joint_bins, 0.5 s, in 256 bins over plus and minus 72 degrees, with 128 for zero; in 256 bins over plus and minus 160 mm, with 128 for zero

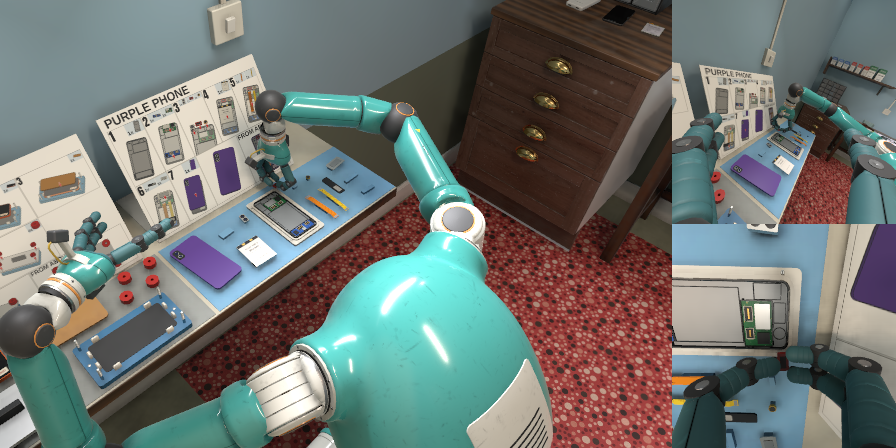R joints 123 61 -68 88 97 -101 52, 580 -158 31, 0 -2 -100, 100 8 0, 5, tips 0 -12 130, 12 10 131, -12 10 131. L joints 59 63 44 115 119 -79 97, 448 269 290, 42 -91 -7, -85 -42 31, 126, tips 0 75 145, 12 -74 147, -12 -74 147. Torso joints 261. Base. Camera -226 504 967, 47 -52 -72, -71 -70 4

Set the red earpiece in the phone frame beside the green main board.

128 119 127 127 126 130 141 0 128 128 128 128 128 128 128 128 128 128 128 128 128 128 128 128 255 128 128 128 128 128 128 128 128 128 128 128 128 128
